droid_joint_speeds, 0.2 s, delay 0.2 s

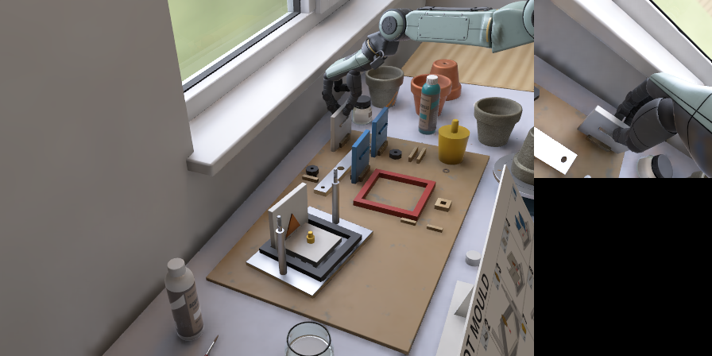R joints 21 22 61 13 -45 -22, 698 -183 857, 3 -1 -100, 99 -10 4, 6, tips 19 44 148, 30 69 149, 8 69 149, -13 49 75. Torso joints 811. Camera 320 1020 1478, 38 -75 -55, -91 -41 -7

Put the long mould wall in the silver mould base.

[-0.01, -0.08, 0.34, -0.06, -0.24, 0.08, 1.00, -0.001, -0.010, 0.005, 0.004, 0.008, 0.005, 0.002, 0.007, 0.001, 0.000, 0.005, -0.009, 0.000]
